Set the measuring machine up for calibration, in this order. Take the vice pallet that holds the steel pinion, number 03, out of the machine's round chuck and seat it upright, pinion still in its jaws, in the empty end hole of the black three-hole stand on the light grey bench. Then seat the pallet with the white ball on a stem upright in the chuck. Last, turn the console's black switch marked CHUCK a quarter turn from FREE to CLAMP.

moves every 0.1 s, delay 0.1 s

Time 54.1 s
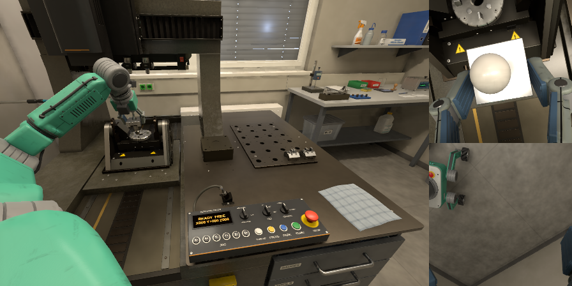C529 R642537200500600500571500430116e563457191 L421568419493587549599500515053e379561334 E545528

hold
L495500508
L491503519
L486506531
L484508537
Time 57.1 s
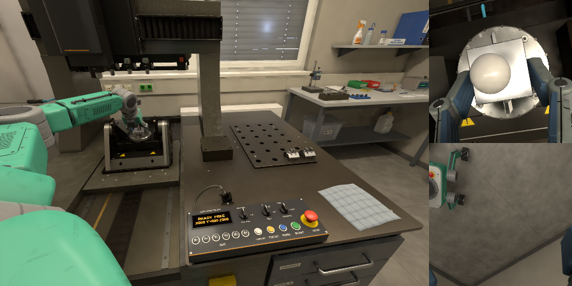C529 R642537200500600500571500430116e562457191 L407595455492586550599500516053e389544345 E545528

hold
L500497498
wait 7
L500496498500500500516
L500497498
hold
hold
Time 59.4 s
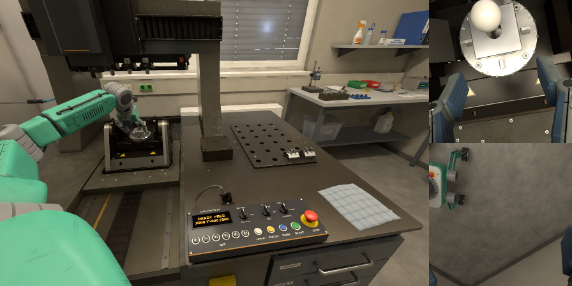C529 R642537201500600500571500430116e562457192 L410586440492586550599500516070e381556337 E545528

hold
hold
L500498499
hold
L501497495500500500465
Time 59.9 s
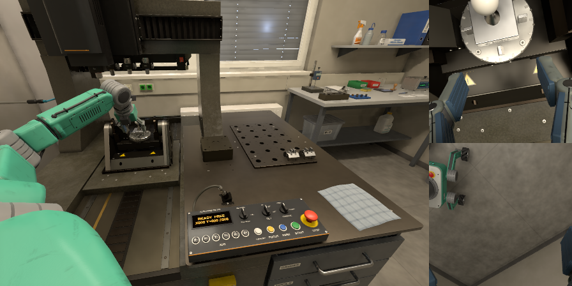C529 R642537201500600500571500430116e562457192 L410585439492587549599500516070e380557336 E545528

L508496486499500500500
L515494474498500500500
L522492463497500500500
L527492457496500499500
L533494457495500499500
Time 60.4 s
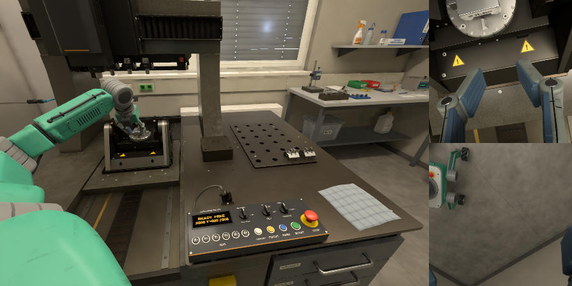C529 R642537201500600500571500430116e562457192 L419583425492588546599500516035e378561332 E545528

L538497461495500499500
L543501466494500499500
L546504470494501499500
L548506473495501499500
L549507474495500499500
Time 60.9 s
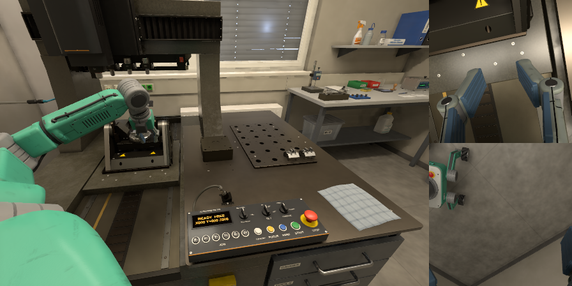C529 R642537201500600500571500430116e562457192 L441584408494592539599500515035e380556336 E545528

L550507474494500499500
L550507474494500499500
L550507474495500498500
L550507474495500498500
L550507474495500498500
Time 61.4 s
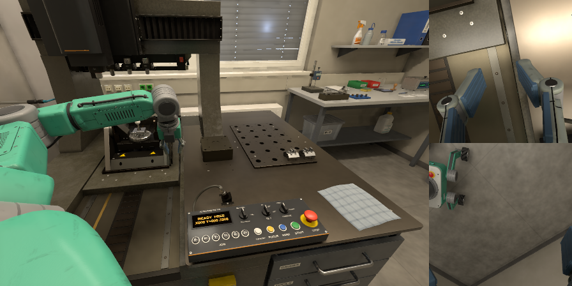C529 R641537201500600500571500430116e562457192 L467589395495595530599501516035e391540347 E545528

L550507474494500499500
L550507474494500499500
L550507474495500498500
L550507474495501498500
L550507474495501498500
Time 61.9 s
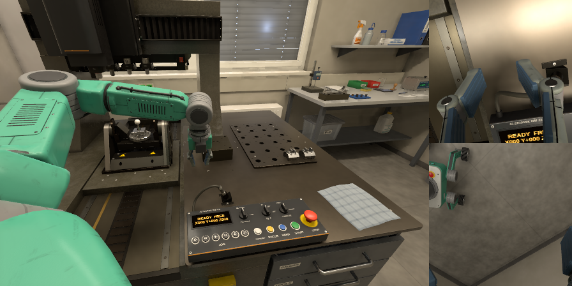C529 R641537201500600500571500430116e561457192 L492594383496598522599501515035e413524357 E545528

L550507474495500498500
L551507474495500498500e551490510
L550507474495500498500e551495508
L550507474495500498500e551498506
L550507474495500498500
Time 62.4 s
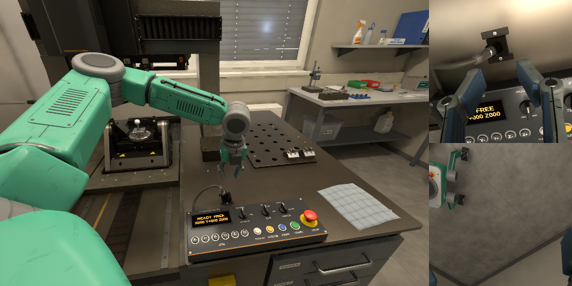C529 R641537201500600500571500430116e561457192 L518598370497599513599501515035e439519362 E545528

L550507474495500499500
L550507474495500499500e551504498
L549507475495500498500e549508496
L547507475495500498500e546508494
L545505477496500498500e543510493
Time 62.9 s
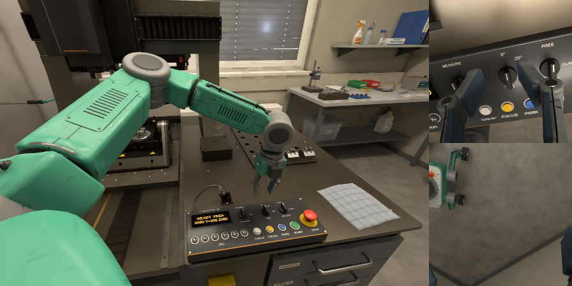C529 R641537201500600500571500430116e560457192 L544603357498600504599501516035e465520360 E545528

L536504481497500499500
L525503486497500499500
L512501493
hold
hold
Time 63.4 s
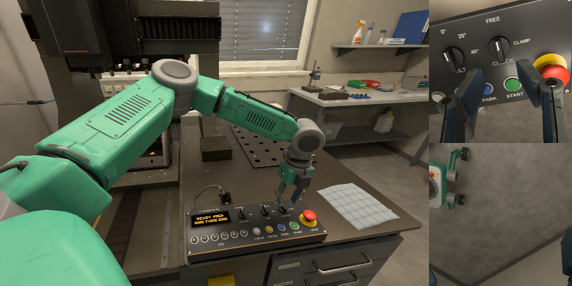C529 R641537201500600500571500430116e560457192 L556605352499600500599501515035e476523358 E545528

hold
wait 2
L499499500
L498500501
hold
hold
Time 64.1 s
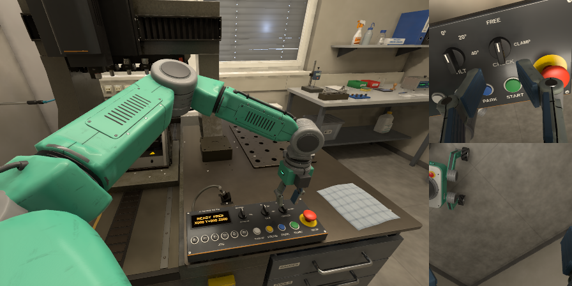C529 R641537201500600500571500430116e560457192 L555605352500600500599500516035e475523358 E545528

hold
L499504504
L499510507
L499514506
L500514503
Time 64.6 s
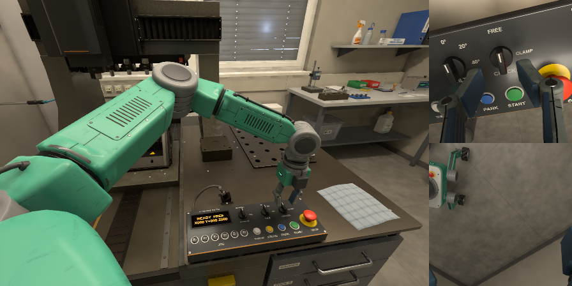C529 R641537201500600500571500430116e560457192 L555609354500600500599500515035e476525358 E545528

L500512501
L499510500
L499505499
Le500506501
hold
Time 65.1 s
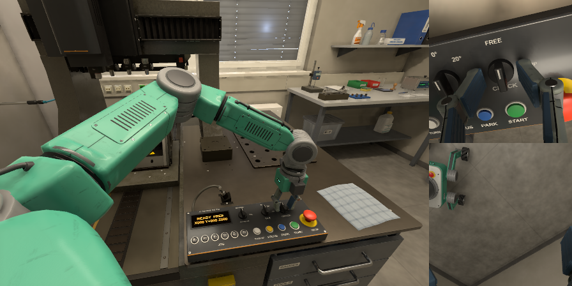C529 R641537201500600500571500430116e560457192 L556614355500600500599500515035e477527359 E545528

hold
L499498499500500500465
hold
L499499500
R499499499
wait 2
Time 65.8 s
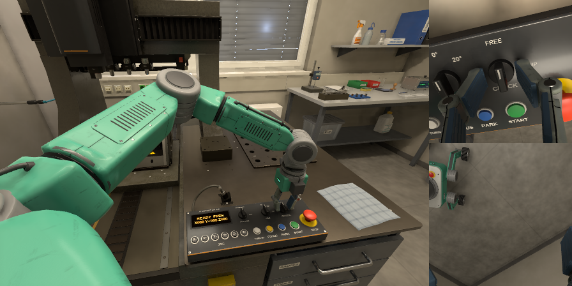C529 R641537201500600500571500430116e560457192 L555614355500600500599500515012e477528359 E545528

hold
hold
L499498499500502500500
L499498499500512500500
L499498499500525500500
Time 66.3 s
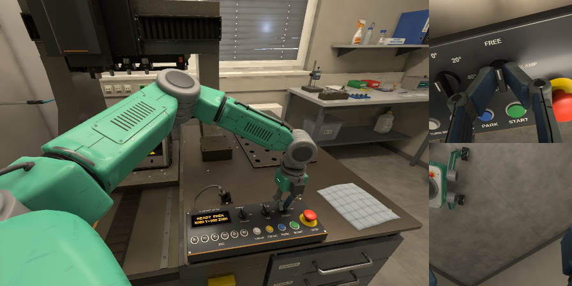C529 R641537201500600500571500430116e560457192 L555614355500600500600500509010e477528359 E545528

L499498499500538500500e498507502
L499498499500548500500
L498498499500553500500
L498498499500554500500e498509502
L498498499500553500500
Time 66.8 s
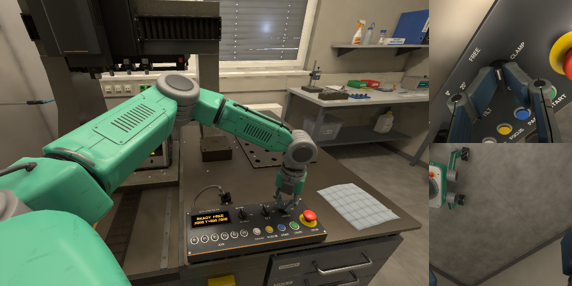C529 R641538201499600500571500430116e560457192 L556614355500600500572500431010e475531360 E545528

L498498499500549500500
L497498499500541500500e500505501
L497498500500531500500
L497498500500517500500
hold
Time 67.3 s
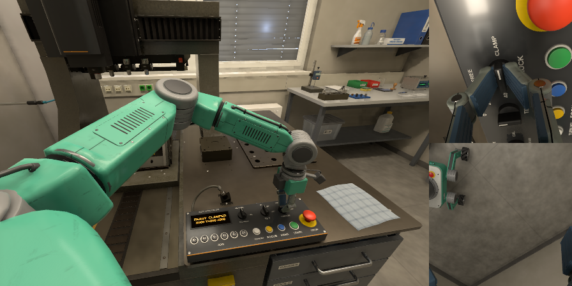C529 R641538201500600500571500430116e560457192 L556614354500600500516500401010e475533360 E545528

hold
L498498500
hold
hold
hold
L499498500
hold
hold
hold
L498498500500500500537
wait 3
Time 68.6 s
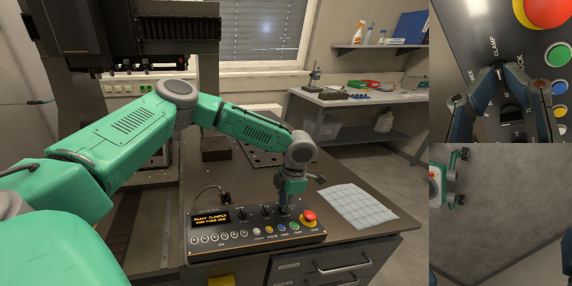C529 R641538201500600500571500430116e560457192 L556614355500600500516500401011e475533360 E545528

hold
L499499499
hold
L499490499
L498475500
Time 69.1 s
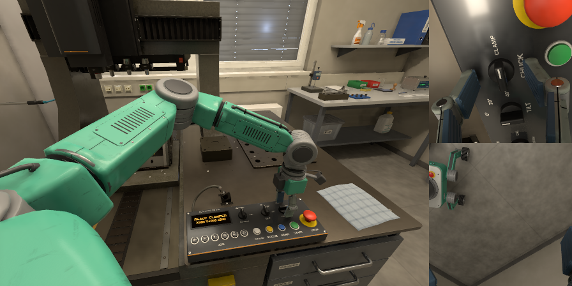C529 R641538201500600500571500430116e560457192 L556613354500600500516500401047e475532360 E545528

L498460500
L498450499500501500500e494481498
L499452499e494484498
L499462499
L499476499
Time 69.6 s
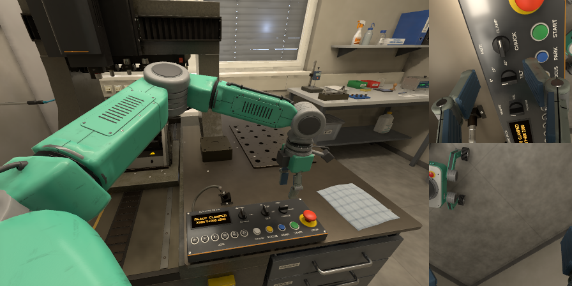C529 R641537201500600500571500430116e560457192 L555592355500600500515500401047e472522359 E545528

L500489499
hold
hold
hold
hold
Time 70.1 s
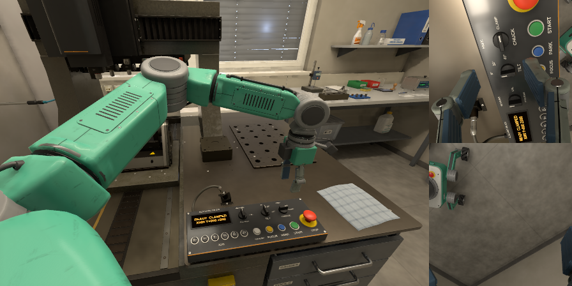C529 R641538201500600500571500430116e560457192 L555589355500600500515500401047e472521359 E545528

hold
hold
hold
hold
hold
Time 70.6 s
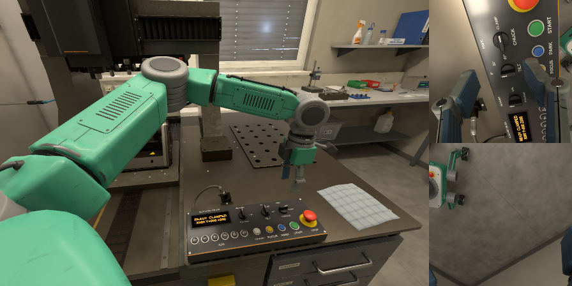C529 R641538201500600500571500430116e560457192 L556589355500600500515500401047e472521359 E545528

done
